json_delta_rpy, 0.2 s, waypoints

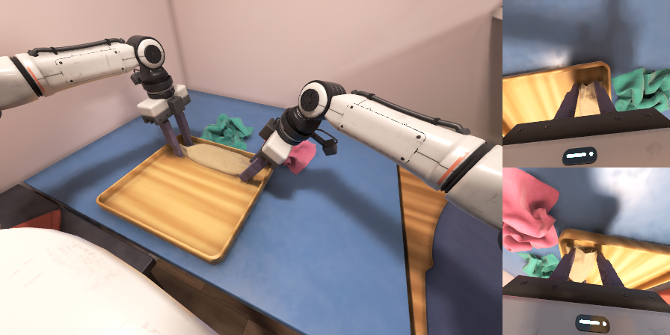R 482 261 29, -2 54 -84, -99 -12 -5, 53. L 460 483 24, 6 -8 -100, 99 12 5, 39. Base. Head 32 42. Camera 141 44 397, 63 39 -67, 53 -85 0

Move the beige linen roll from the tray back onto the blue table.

{"right": {"position": {"x": -0.2, "y": 0.0, "z": 0.1}, "grip": 0.38}, "left": {"grip": 0.26}, "head": {"pan": 0.2, "tilt": 0.0}}
